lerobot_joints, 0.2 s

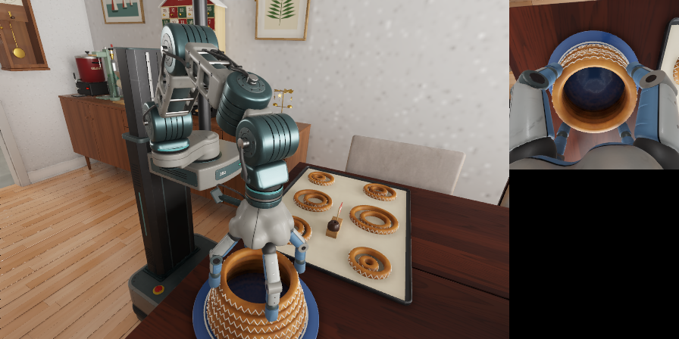R joints 78 -55 38 82 0 60 -68, 514 -341 103, 0 0 -100, 70 71 0, 144, tips 0 -82 158, 83 0 158, 0 81 158, -81 0 158. Torso joints 529. Base. Camera 684 -660 478, -46 78 -41, 85 52 4
{"j1.pos": 78.1, "j2.pos": -55.0, "j3.pos": 38.1, "j4.pos": 81.6, "j5.pos": 0.0, "j6.pos": 60.4, "j7.pos": -68.3, "grip.pos": 90, "thumb_x.pos": 0.0, "thumb_y.pos": -81.6, "thumb_z.pos": 158.0, "index_x.pos": 83.1, "index_y.pos": 0.0, "index_z.pos": 157.9, "middle_x.pos": 0.0, "middle_y.pos": 81.4, "middle_z.pos": 157.8, "ring_x.pos": -81.3, "ring_y.pos": 0.0, "ring_z.pos": 157.9, "t1.pos": 529.4, "forward.pos": 0.0, "left.pos": 0.0, "turn_left.pos": 0.0}

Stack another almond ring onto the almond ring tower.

{"j1.pos": 78.0, "j2.pos": -55.0, "j3.pos": 38.4, "j4.pos": 81.8, "j5.pos": 0.1, "j6.pos": 59.9, "j7.pos": -68.3, "grip.pos": 81, "thumb_x.pos": 0.0, "thumb_y.pos": -75.9, "thumb_z.pos": 159.2, "index_x.pos": 75.3, "index_y.pos": 0.0, "index_z.pos": 159.7, "middle_x.pos": 0.0, "middle_y.pos": 71.6, "middle_z.pos": 159.7, "ring_x.pos": -72.3, "ring_y.pos": 0.0, "ring_z.pos": 159.7, "t1.pos": 529.4, "forward.pos": 0.1, "left.pos": 0.0, "turn_left.pos": 0.0}
